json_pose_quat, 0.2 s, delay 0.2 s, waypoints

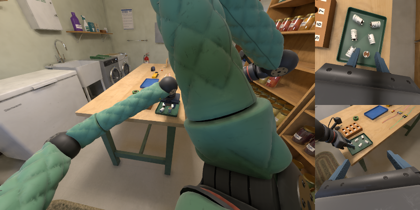R 304 -628 228, 81 3 -59, 12 -99 12, 110. L 498 -503 63, 29 -45 -85, -84 -54 0, 44. Camera 118 -68 429, 64 -55 -54, -65 -76 -1
{"right": {"position": [0.304, -0.628, 0.228], "rotation": [0.026, 0.888, 0.082, 0.451], "gripper": 0.110}, "left": {"position": [0.498, -0.503, 0.063], "rotation": [0.131, 0.843, -0.460, 0.245], "gripper": 0.044}}

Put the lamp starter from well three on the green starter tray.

{"right": {"position": [0.305, -0.628, 0.228], "rotation": [0.026, 0.888, 0.083, 0.451]}, "left": {"position": [0.490, -0.482, 0.133], "rotation": [0.131, 0.844, -0.460, 0.245]}}
